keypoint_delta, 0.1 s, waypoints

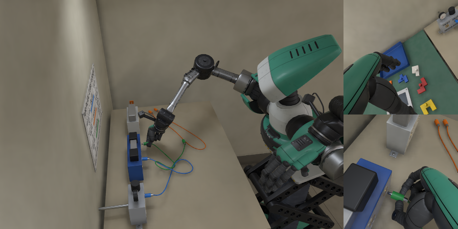R -141 901 1121, -34 90 -28, -14 24 96, 4, tips 18 33 106, 19 58 108, 7 45 63, -10 43 56, -22 42 51. L 273 561 558, 0 100 0, 97 0 23, 96, tips 15 12 123, 21 -106 124, 4 -106 125, -13 -107 122, -28 -104 102. Base. Camera 939, -2 54 84, 100 3 0

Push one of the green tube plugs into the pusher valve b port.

R496499499497502506499499498t501503498i501495498m500500499r500500500l501500500 L500500500 B500500500
